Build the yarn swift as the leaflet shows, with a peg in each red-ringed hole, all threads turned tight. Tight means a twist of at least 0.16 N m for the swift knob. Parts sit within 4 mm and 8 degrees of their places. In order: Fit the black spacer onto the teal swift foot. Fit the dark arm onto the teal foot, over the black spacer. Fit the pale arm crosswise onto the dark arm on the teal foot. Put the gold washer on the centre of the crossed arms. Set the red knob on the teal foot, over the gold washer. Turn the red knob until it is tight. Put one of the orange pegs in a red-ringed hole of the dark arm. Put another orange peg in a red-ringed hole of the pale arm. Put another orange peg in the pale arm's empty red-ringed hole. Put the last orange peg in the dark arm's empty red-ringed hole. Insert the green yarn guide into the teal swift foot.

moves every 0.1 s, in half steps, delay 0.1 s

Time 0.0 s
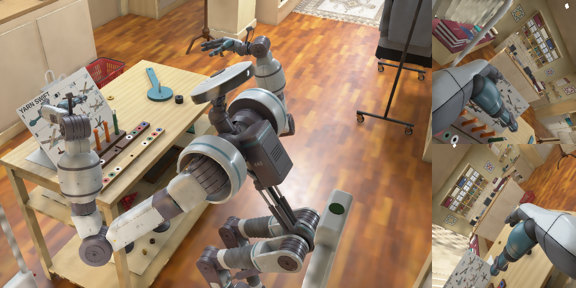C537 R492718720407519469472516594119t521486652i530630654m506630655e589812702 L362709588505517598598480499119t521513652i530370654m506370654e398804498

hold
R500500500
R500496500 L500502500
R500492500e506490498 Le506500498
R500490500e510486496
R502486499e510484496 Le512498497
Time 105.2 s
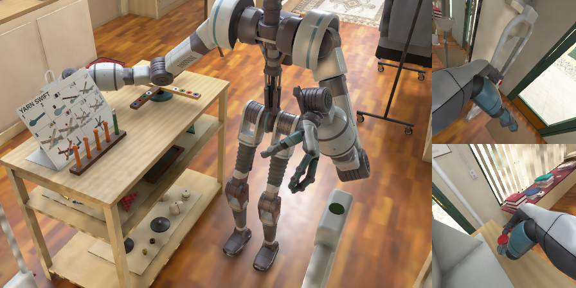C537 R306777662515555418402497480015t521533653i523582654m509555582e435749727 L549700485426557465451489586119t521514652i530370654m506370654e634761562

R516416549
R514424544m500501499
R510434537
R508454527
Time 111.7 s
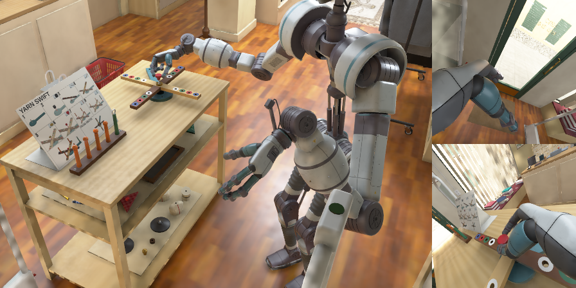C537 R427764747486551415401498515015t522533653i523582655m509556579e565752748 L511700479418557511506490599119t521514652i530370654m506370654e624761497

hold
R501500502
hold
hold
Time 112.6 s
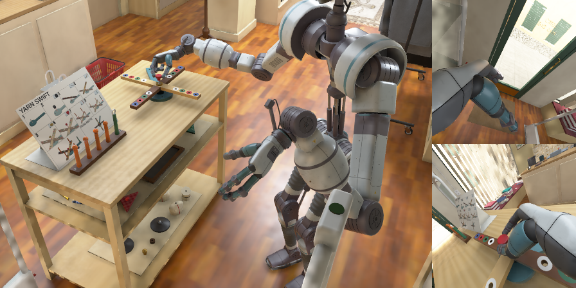C537 R427766747486552415401497515015t522533653i523582655m509556579e565753747 L511700479418557511506490599119t521514652i530370654m506370654e624761497

R500512500
R500510500
R500508500
hold
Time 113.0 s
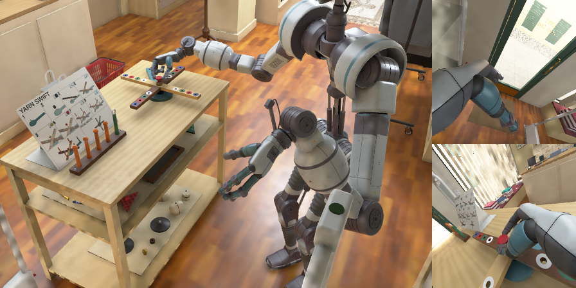C537 R427768747486551415401497515015t522533653i523583655m509556579e565754746 L511700479418557511506490599119t521514652i530370654m506370654e624761497

hold
hold
R502504499500508500500
R502504499500516500500
R504504499500528500500
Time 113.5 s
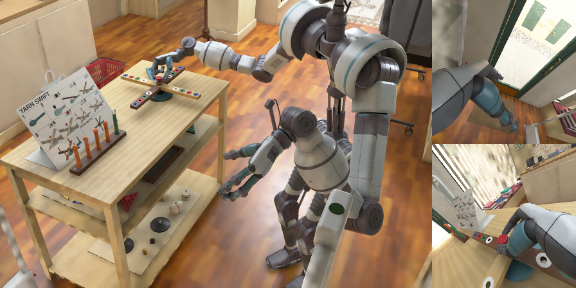C537 R427768747481552416402497520015t523533654i524582655m509556579e567755745 L511700479418557511507489599119t521514652i530370654m506370654e624761497

R506504498500536500500
R506504498500540500500
R506504498500540500500e564528478
R505504496501540502500
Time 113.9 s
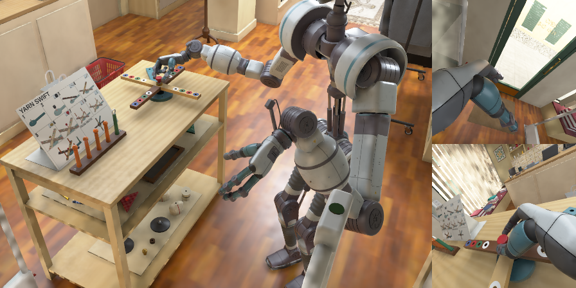C537 R428768747464552422409497541016t523532654i524582654m509556579e576760742 L511700479418557511507489599119t521514652i530370654m506370654e624761497

R505504496501540502500
R505504496501542502500
R503502497500540500500
R501502497500536500500
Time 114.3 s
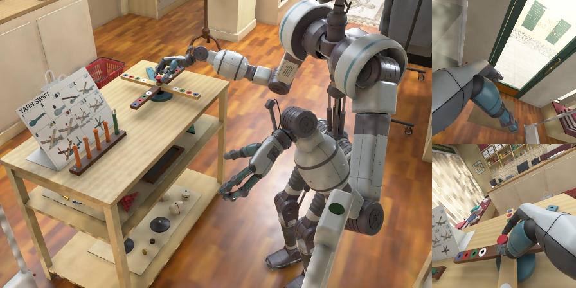C537 R428768747442552437426497567016t523532654i524582654m509556579e588768733 L511700479418557511506489599119t521514652i530370654m506370654e624761497

R499502498501528502500
R499502498501518502500
hold
Rt499515496i501489497
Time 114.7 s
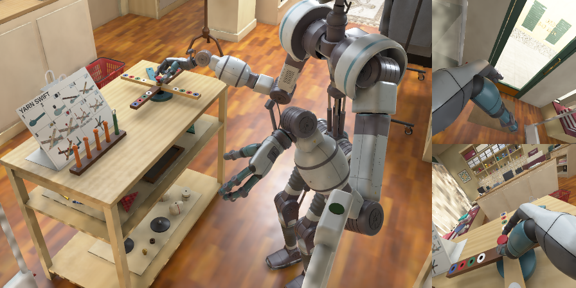C537 R428768747434552446435496576016t523532654i523581654m509556579e588773724 L511700479418557511506489599119t521514652i530370654m506370654e624761497

hold
Rt499511497i501492498
Rt500504499i501497499
Rt501500500i500501500
Rt501500500
Rt500500501i500501500
Rt499500500i500501500
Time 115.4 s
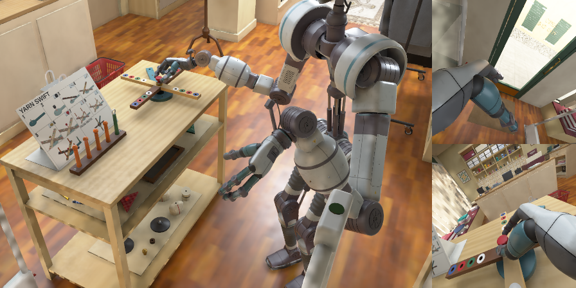C537 R428768747433551446435496576019t524529654i523582654m509556579e588773724 L511700479418557511507490599119t521514652i530370654m506370654e624761497

Rt500498500i500503500
Rt499495499i499507500m500499504
Rt498495499m500499508
Rt498498499m500498509
Rm500500508
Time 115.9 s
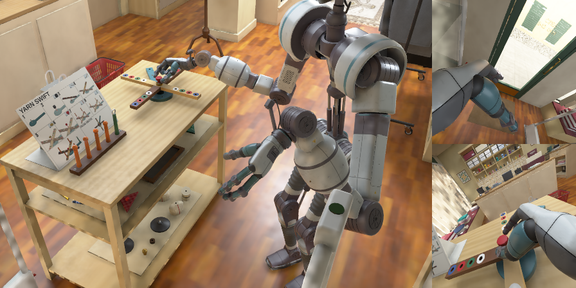C537 R428768747433552446435496576027t522524653i522589654m509554585e588773724 L511700479418557511506490599119t521514652i530370654m506370654e624761497

Rt500502500i500501500m499500506
hold
hold
R500500500499498498500
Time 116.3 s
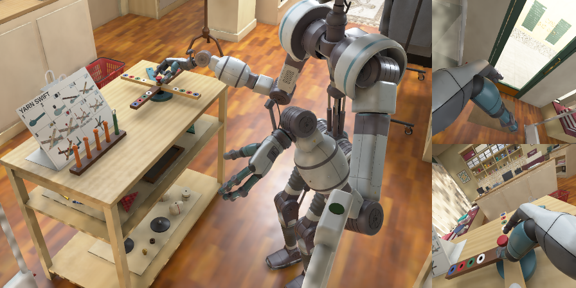C537 R428768747433551446435496576026t522526653i522590654m508554592e588773724 L511700479418557511506490599119t521514652i530370654m506370654e624761497

R498500501502494495500m500501501
R498498501509490490500
R496498501516484485500
R496496501519478482500
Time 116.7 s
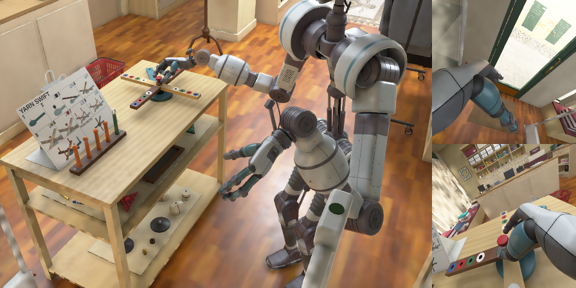C537 R428769747437555445432497574026t522526653i522590654m508554593e587771727 L511700479418557511507490599119t521514652i530370654m506370654e624761497

R494494502521474481500
R494496500523474481500
R494494500525476482500
R495494498525476482500
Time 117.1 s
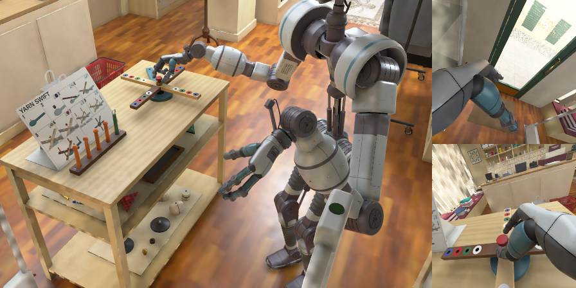C537 R427768747456572446420496559026t522526653i522590654m508555593e582758745 L511700479418557511507490599119t521514652i530370654m506370654e624761497

R497496497526474484500
R495494498525474486500
R497496497527474486500
R494496496527476487500
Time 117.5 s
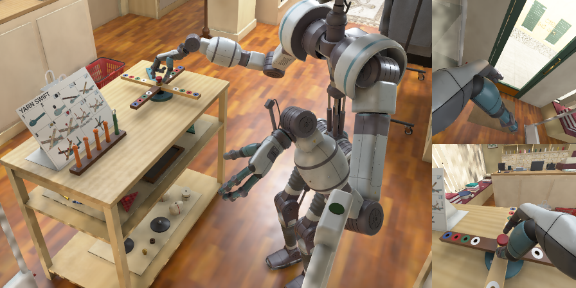C537 R427768746474585454410496543026t522526653i522590654m508555593e577747755 L511700479418557511506490599119t521514652i530370654m506370654e624761497

R496498495528476489500
R496498495529476491500
R498496494529474491500
R498496494528474494500
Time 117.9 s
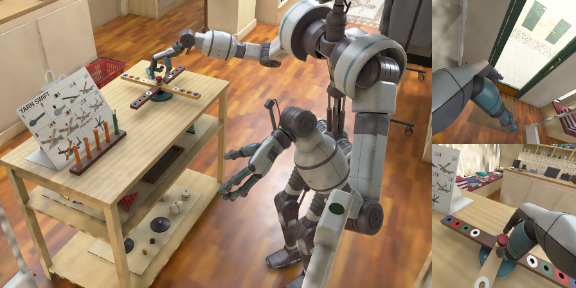C537 R427769746486593467404495528026t522526653i522590654m508555593e573740761 L511700479418557511506490599119t521514652i530370654m506370654e624761497

R498498494528474494500
R498500494528476496500
R497498493527478498500
R500500494525480499500
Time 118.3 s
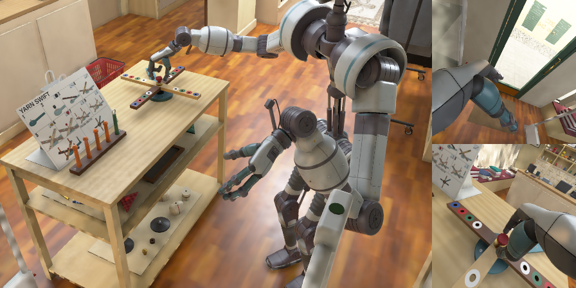C537 R427769746495599487400495508026t522526653i522590654m508555593e569730767 L511700479418557511506490599119t521514652i530370654m506370654e624761497

R500498496519484499500
R501498497513488499500
R499500498506494500500
hold
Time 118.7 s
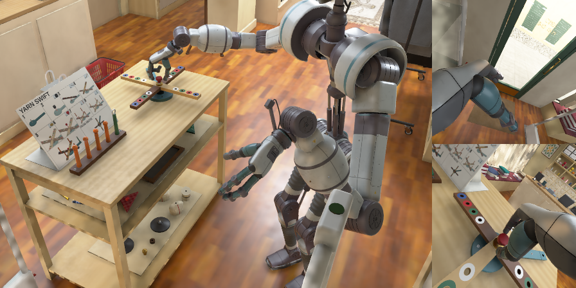C537 R427768745495600498400495497026t522526653i522590654m508555593e568727769 L511700479418557511506490599119t521514652i530370654m506370654e624761497

hold
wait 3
R502500499
hold
hold
